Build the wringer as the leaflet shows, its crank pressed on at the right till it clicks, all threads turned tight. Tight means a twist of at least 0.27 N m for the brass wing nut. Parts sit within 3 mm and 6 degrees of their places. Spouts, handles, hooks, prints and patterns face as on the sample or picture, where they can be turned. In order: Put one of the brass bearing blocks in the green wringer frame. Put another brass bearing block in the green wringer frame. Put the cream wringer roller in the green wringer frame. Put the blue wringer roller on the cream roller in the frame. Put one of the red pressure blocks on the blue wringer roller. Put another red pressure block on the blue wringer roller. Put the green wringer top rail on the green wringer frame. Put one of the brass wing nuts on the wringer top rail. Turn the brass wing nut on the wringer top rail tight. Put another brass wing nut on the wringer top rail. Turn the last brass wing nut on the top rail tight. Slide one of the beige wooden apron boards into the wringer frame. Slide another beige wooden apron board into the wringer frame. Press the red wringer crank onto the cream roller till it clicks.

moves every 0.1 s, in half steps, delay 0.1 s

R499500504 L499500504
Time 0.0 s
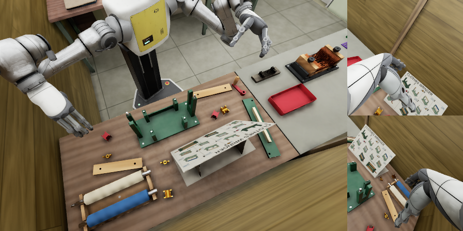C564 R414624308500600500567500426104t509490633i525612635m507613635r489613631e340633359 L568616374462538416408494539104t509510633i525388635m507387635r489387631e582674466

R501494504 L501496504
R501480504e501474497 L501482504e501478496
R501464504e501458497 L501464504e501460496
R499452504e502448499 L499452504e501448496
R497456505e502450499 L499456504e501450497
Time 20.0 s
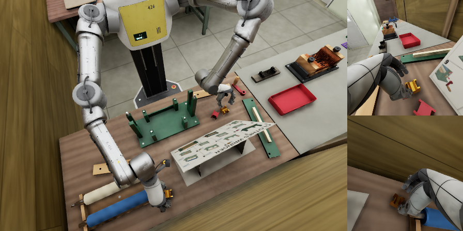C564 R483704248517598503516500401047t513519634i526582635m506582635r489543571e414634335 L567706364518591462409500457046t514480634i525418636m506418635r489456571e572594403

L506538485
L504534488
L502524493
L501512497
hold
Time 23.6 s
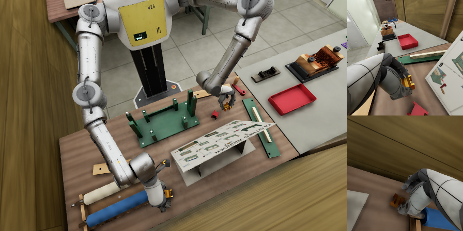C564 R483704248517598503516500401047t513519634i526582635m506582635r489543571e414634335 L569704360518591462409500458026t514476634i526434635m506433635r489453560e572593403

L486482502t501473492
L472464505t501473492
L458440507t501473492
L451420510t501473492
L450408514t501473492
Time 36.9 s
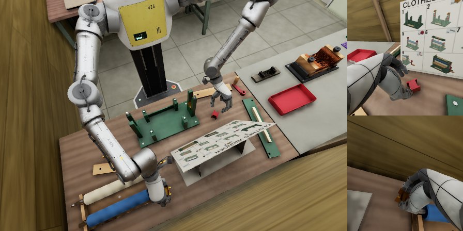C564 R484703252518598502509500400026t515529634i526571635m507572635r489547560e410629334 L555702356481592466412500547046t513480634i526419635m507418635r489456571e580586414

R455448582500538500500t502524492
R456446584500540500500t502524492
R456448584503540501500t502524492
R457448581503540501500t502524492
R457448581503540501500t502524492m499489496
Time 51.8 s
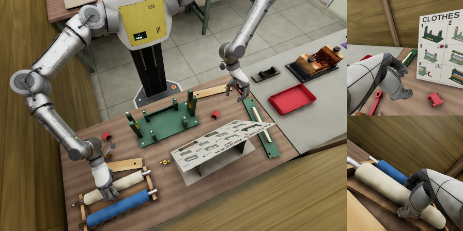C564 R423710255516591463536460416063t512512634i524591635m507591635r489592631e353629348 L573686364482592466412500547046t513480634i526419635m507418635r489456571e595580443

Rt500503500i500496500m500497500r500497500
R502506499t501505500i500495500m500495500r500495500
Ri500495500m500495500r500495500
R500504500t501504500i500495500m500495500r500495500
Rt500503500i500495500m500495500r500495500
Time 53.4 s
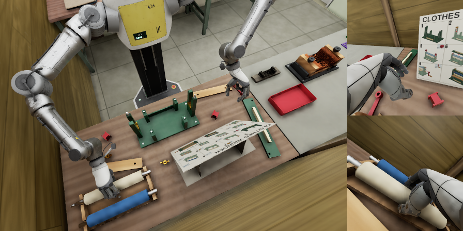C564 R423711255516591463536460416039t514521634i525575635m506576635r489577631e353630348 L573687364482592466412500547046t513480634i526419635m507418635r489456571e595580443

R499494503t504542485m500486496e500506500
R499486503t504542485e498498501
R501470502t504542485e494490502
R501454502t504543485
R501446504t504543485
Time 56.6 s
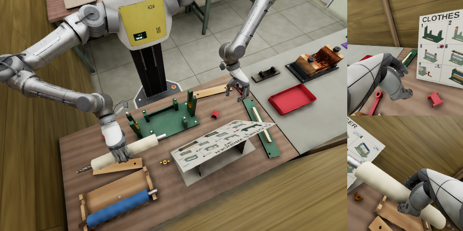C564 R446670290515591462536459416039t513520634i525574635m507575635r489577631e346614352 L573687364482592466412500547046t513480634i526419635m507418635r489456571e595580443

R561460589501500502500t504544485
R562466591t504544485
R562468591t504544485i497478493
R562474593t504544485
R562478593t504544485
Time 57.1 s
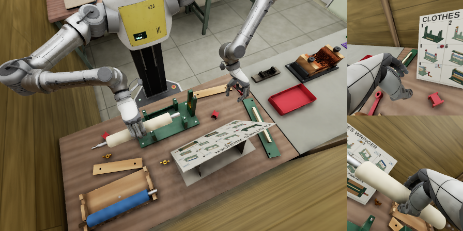C564 R461662311514591461536459416039t513520634i525574635m507575635r489577631e357614345 L573687364482592466412500547046t513480634i526419635m507418635r489456571e595580443

R562482593t504544484
R562484591t504544484
R558486588t504544484
R554488581t504544484
R540492565501500502500t504544484e591484483
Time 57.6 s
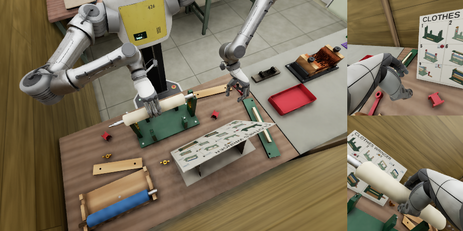C564 R477659333514591462536459416039t513520634i524574635m507575635r489576631e380617336 L573687364482592466412500547046t513480634i526419635m507418635r489456571e595580443

R526494542t504544484e565466491
R512494523t504544484e535464497
R504494511t504544484e515472499
Rt504544484e504484501
Rt504544484
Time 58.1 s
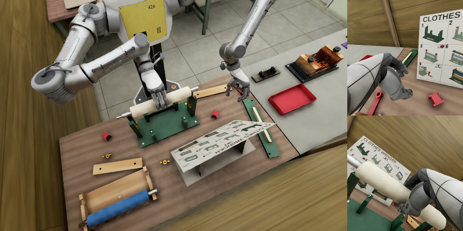C564 R482658341514591462536459416039t514520634i524574635m507575635r489576631e395612333 L573687364481592466412500547046t513480634i526419635m507418635r489456571e595580443

R497496503t504544484
Rt504544484
Rt504544484
Rt503544484
Rt503544484
Rt503544484
Rt503544484
Rt503544484
R497496503t503544484
R494496502t503544484
R494496502t503544484
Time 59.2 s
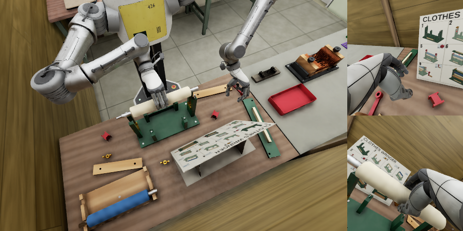C564 R482658341514591462536460416039t514520634i524574635m507575635r489576631e394612333 L573687364481592466412500547046t513480634i526419635m507418635r489456571e595580443

Rt503544484
R497496503t503544484
Rt503544484
R497498503t503544484
R499508504t503544484
R499522504500498500500t503544484
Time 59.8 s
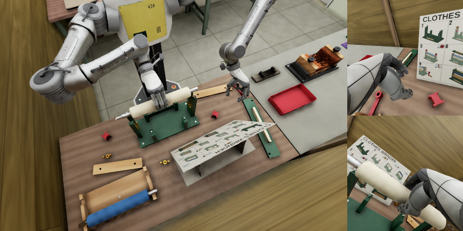C564 R482659340514591462536460416039t514520634i524574635m507575635r489576631e394612334 L573687364481592466412500547046t513480634i526419635m507418635r489456571e595580443

R499534504t503544484
R497540503t503544484
R497542503t503544484
R497542505t503544484
R497542505t503544484
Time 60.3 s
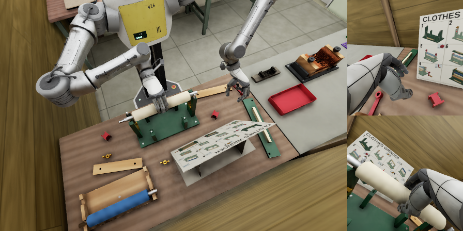C564 R482668340514591462537460416039t514520634i524574635m507575635r489576631e394618333 L573687364481592466412500547046t513480634i526419635m507418635r489456571e595580443

R497542505t502544484
R497542503t502544484
R499542503t502544484
R499540503t502544484
R497536505t502544484
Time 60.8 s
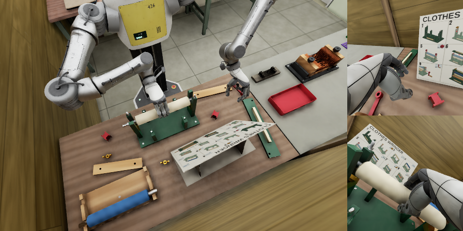C564 R482681340514591462537460416039t513520634i524574635m507575635r489576631e394626334 L573687364481592466412500547046t513480634i526419635m507418635r489456571e595580443

R497528505t502544484
R497522503t502544484
R497516503t502544484e506494498
R499516503t501530492i499485496m500492497r500496499e513482496
R499508503t500507499i500496499m500498499r500499500e511480496
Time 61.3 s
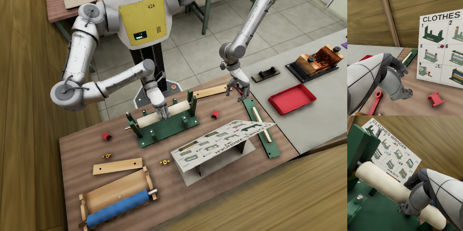C564 R482689341514591462537460416039t513520634i524574635m507575635r489576631e395631334 L573687364481592466412500547046t513480634i526419635m507418635r489456571e595580443

R499500503500500500500t500499500i500501500m500501500r500501500
hold
Ri500501500m500501500r500501500
Rt500500499m500501500r500501500
Rt500497500i500503500m500504500r500504500
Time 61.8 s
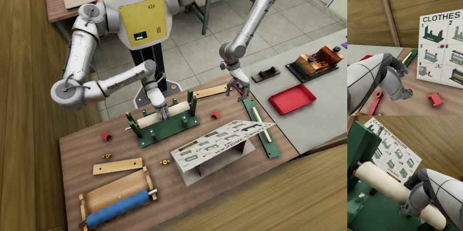C564 R482690341514591462536459416043t513517634i524576635m507577636r489578632e397629334 L573687364481592466412500547046t513480634i526419635m507418635r489456571e595580443

Rt499496500i500508500m500507500r500507500
Rt499495500i500510500m500509500r500509500
Rt499495500i500511500m500510500r500510500
Rm500508500
hold
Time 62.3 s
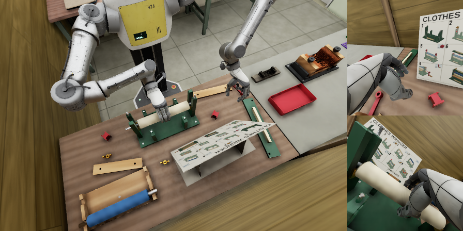C564 R482690341514591462537459416060t512511634i525588636m507587636r489588632e397629334 L573687364481592466412500547046t513480634i526419635m507418635r489456571e595580443

hold
hold
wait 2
R496488508
R494470513
R492448520e513440494
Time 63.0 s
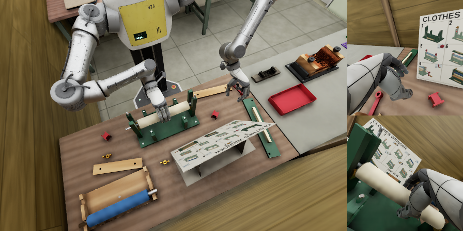C564 R482688341514591462537459416066t512510634i525591635m507592636r489592632e397629334 L573687364481592466412500547046t513480634i526419635m507418635r489456571e595580443

R490434522e525408492
R492422521e527384498
R493420517e521382506
R494434513e509408508
R494454508e498444507
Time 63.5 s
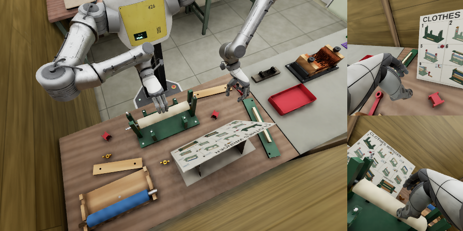C564 R480670346515591462537459416066t512510634i525591635m507592636r489592632e402608333 L573687364481592466412500547046t513480634i526419635m507418635r489456571e595580443

R497476503
hold
hold
hold
R498502486499500498500t500501500m500499500r500499500
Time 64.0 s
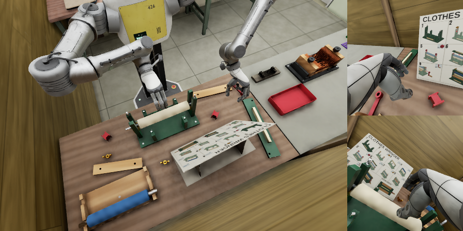C564 R480666346514591462537459416066t512510634i525591635m507592636r489592632e402601334 L573687364481592466412500547046t513480634i526419635m507418635r489456571e595580443

R494502464501498496500
R489506434502498493500t500501500
R484508413502498493500
R477514398
R473516393
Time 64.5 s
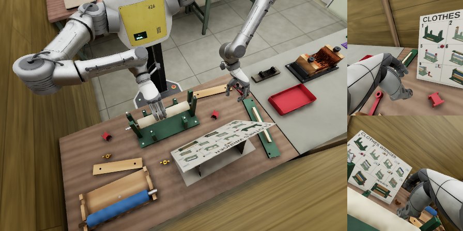C564 R478667332518591463536459416064t512511634i525591635m507591636r489591632e390600335 L573687364481592466412500547046t513480634i526419635m507418635r489456571e595580443

R467520393496500501500
R461524395495502504500
R455528397497504503500
R452530398497504503500
R449532401497502503500
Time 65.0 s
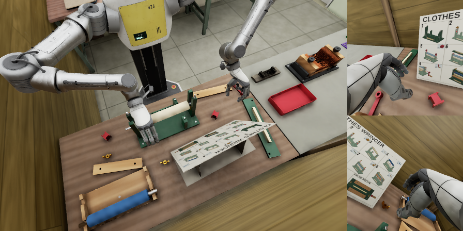C564 R469673305515591462536459416064t512511634i525591635m507591636r489591632e374601339 L573687364481592466412500547046t513480634i526419635m507418635r489456571e595580443

R447532404497502503500e473506509
R445534404499502503500e477506508
R443534405e483508506
R442536406
R440536408
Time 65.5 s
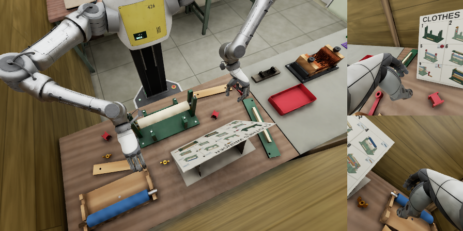C564 R457680282512591461536459416064t512511634i525591635m507591636r489591632e366604341 L573687364481592466412500547046t513480634i526419635m507418635r489456571e595580443

R438538409
R438538409499500498500
R439538411501500497500
R440536412501500497500
R440536414501498496500
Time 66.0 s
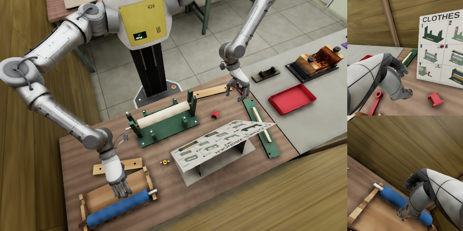C564 R441691256513591462536460416064t512511634i525591635m507591636r489591632e365608341 L573687364482592466412500547046t513480634i526419635m507418635r489456571e595580443

R443534422
R457526440
R473516463499500498500
R487508481
R494502494
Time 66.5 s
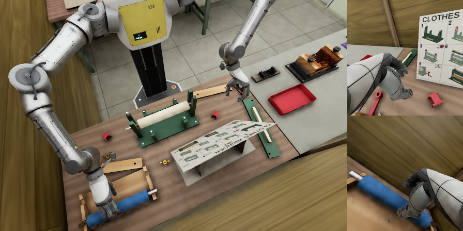C564 R430697240516591463536460416064t512511634i525591635m507591636r489591632e371612339 L573687364482592466412500547046t513480634i526419635m507418635r489456571e595580443

R498502501
hold
hold
hold
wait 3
R502500506
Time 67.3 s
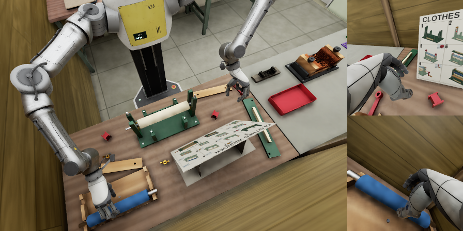C564 R429697239516591462536459416064t512511634i525591635m507591636r489591632e372613338 L573687364482592466412500547046t513480634i526419635m507418635r489456571e595580443

hold
hold
hold
R502512499
R504522494
R506534492
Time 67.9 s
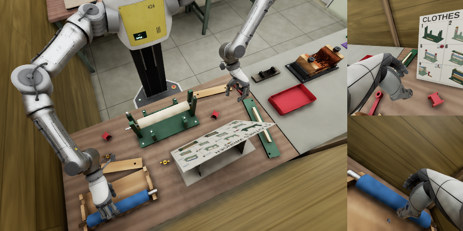C564 R430699239516591463536459416064t512511634i525591635m507591636r489591632e372613338 L573686364482592466412500547046t513480634i526419635m507418635r489456571e595580443

R506538487e527538491 Le497498497
R506542487e529544493
R506540485
R505534490
R506528494
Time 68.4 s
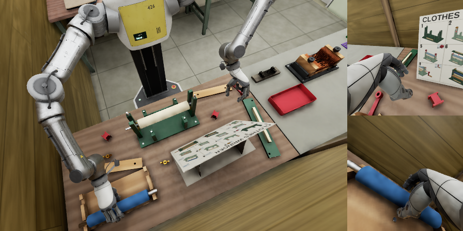C564 R432708235516591463536460416064t512511634i525591635m507591636r489591632e378623337 L573686364482592466412500547046t513480634i526419635m507418635r489456571e595580443

R501516497
R501508502
Rt500503500i500497500m500496500r500497500
Rt501505500i500495500m500495500r500495500
Rm500495500r500495500
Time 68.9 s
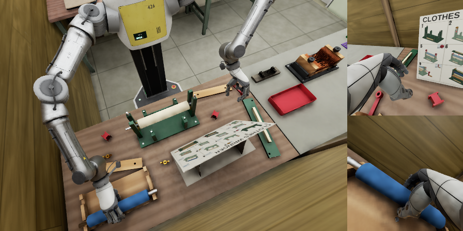C564 R432710234516592463536460416060t512513634i524589635m507589636r489589632e381625336 L573686364481592466412500547046t513480634i526419635m507418635r489456571e595580443

Rt501504500i500495500m500495500r500495500
Rt501504501i500495500m500494500r500495500
Ri500495500m500494500r500495500
Rt500499500i500495500m500494500r500494500
Ri500495500m500494500r500494500
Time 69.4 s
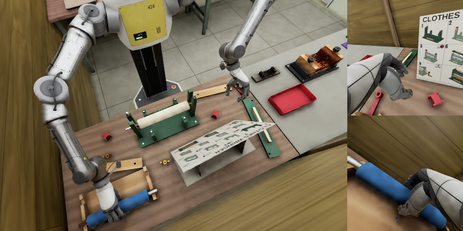C564 R432711234516591463536460416046t513518634i524581636m507580636r489581632e381625336 L573686364482592466412500547046t513480634i526419635m507418635r489456571e595580443

Ri500495500m500494500r500494500
Rt500499500i500495500m500500499r500500499
Ri500495500m500501499
Rt501508499i500496499m500496499r500498499
Rt502524496i499488497m500490498
Rt504538489i498479493m499487496r500496499
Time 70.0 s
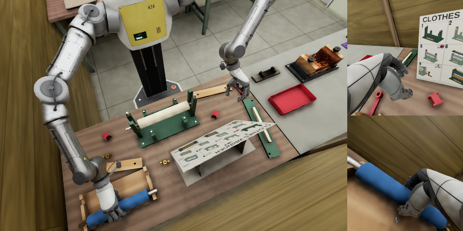C564 R432711234516591463536459416042t513518634i525576636m507576635r489578631e381625336 L573687364482592466412500547046t513480634i526419635m507418635r489456571e595580443

Rt504542486i498477492m499486495r500494499
Rt504542486i498476492m499485495
R499496504t504541486
R499486504t504541486
R499472504t504542486
R497454505t504543485
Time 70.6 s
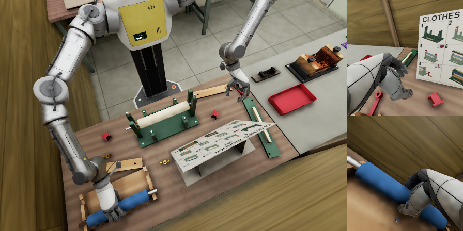C564 R432711234516592463536460416039t513519634i525574635m506574635r489576631e381625336 L573687364482592466412500547046t513480634i526419635m507418635r489456571e595580443

R498442507t504543485r500495499
R499438511t505544485
R502456512t505543485m500486495r500494499
R503472508t505544485
Rt505543485
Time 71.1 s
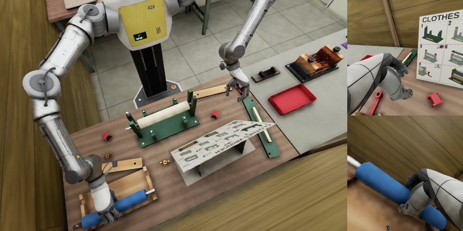C564 R431701234516591462535459416039t513519634i525573635m507574635r488576631e379617336 L573686364482592466412500547046t513480634i526419635m507418635r489456571e595580444

Rt505544485
Rt505544485
Rt505544485
Rt505544485
R502488514t505544485r500494498
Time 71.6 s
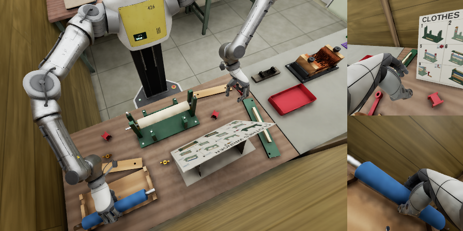C564 R432701233516591462536459416039t513518634i525573635m507574635r488576631e379617336 L573686364482592466412500547046t513480634i526419635m507418635r489456571e595580444

R503488516t505544485
Rt505544485
Rt505544485
Rt505544485
Rt505544485
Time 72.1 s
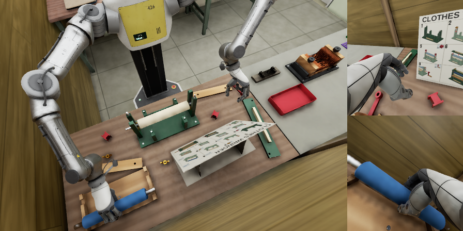C564 R432701234516591462535459416039t513518634i525573635m507574635r488575631e378616336 L573687364482592466412500547046t513480634i526419635m507418635r489456571e595580443

R504486513t505544485
R508474523t505544485
R514458537t505544485
R521440556501500502500t505544485
R530428572501500502500t505544485
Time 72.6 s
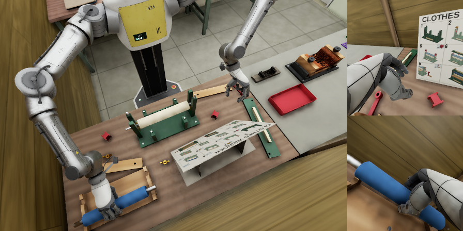C564 R434696238516591462535459416039t513518634i525573635m507574635r488575631e375614337 L573687363482592466412500547046t513480634i526419635m507418635r489456571e595580443

R536424583t505544485
R540428590501500502500t505544485
R543432591t505544485
R543436593501500502500t505544485
R542442596t505544485
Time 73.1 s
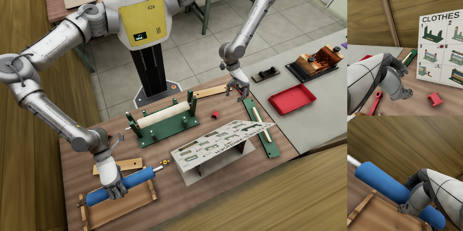C564 R442681255515591462535459416039t513518634i525573635m507574635r488575631e363605343 L573687364482592466412500547046t513480634i526419635m507418635r489456571e595580443

R543446598t505544485
R545450599501500504500t505544485
R546452601t505544485
R546456603t505544485
R546462601t505544485
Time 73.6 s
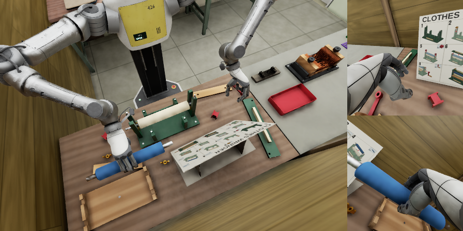C564 R453668281514591461535459416039t513518634i525573635m507574635r488575631e360598345 L573687364482592466412500547046t513480634i526419635m507418635r489456571e595580443

R548464602t505544485
R546470603t505544485e538482487
R547470605t505544485e546482485
R547476605t505544485e555484482
R547478605t505544485e567488480
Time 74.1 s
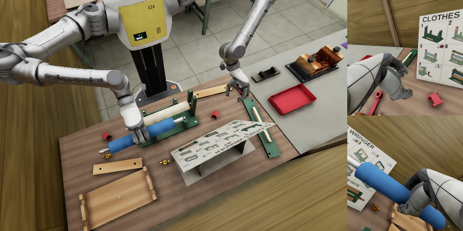C564 R465661305514591461535459416039t513518634i525573635m507574635r488575631e366595343 L573687364481592466412500547046t513480634i526419635m507418635r489456571e595580443

R547482605t505544485e575488479
R547484605501500504500t505544485e590490479
R546486603t505544485e594492479
R545486599t505544485e600494484
R536490585t506544485e589494490
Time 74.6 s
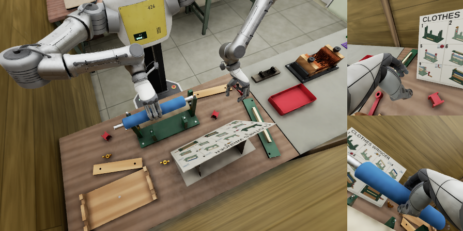C564 R477658330513591461535459416039t513518634i525573635m507574635r488575631e385593338 L573687364481592466412500547046t513480634i526419635m507418635r489456571e595580443

R525492563t506544485e566494495
R514492537t506544485e542496501
R504494520t506544485e520498502
R499494509t506544485e508496504
Rt506544485e499494504
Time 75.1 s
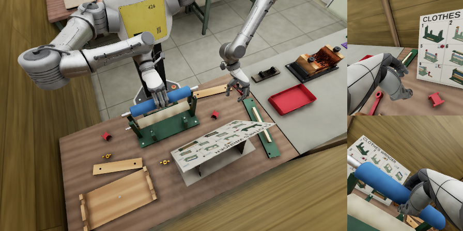C564 R482658341512591461535459416039t513518634i525573635m507574635r488575631e400593336 L573687364481592466412500547046t513480634i526419635m507418635r489456571e595580443

R497492505t506544485
Rt506544485
Rt506544485r501495499
Rt506544485
Rt506544485
Rt506544485
